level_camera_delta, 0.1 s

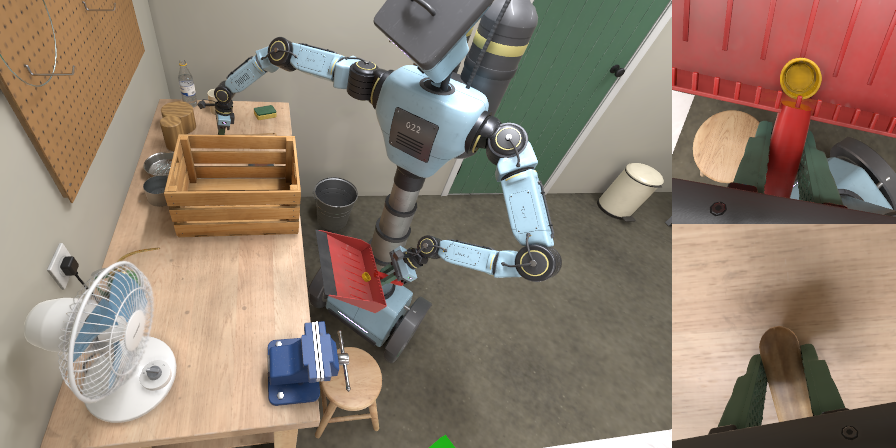R -386 965 1357, -18 98 -5, -28 -1 96, 30. L 261 1023 720, -63 77 -9, -15 -1 99, 22. Camera 1851, 8 73 68, 99 -11 0

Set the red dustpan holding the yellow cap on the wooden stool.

R499506501500500501496 L500499500500500501478
